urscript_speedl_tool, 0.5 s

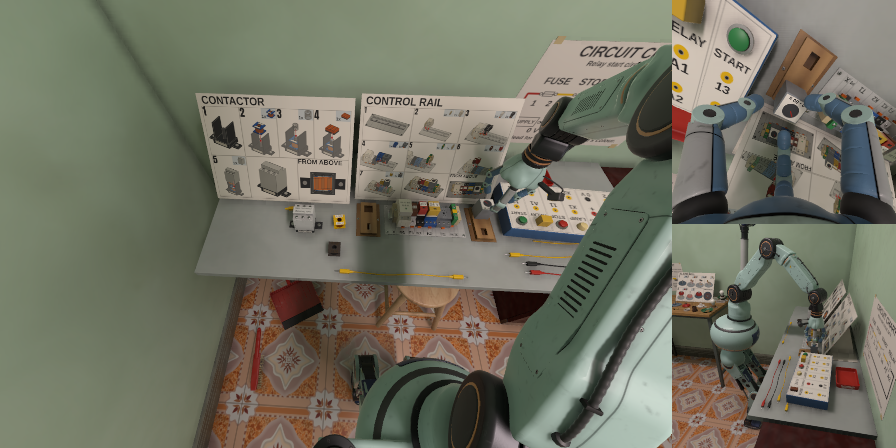R 448 578 421, -1 100 0, -100 -1 5, 53, tips 0 -34 147, 30 17 147, -30 17 147. Base. Camera 673, 0 86 51, 100 0 0

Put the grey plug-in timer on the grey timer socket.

speedl(in_tool([-0.002, -0.003, 0.008, 0.02, 0.02, 0.00]), a=5)
rq_move(160)
set_thumb([0.000, 0.000, 0.000])
set_index([0.000, 0.000, 0.000])
set_middle([0.000, 0.000, 0.000])
set_base([0.000, 0.000, 0.000])
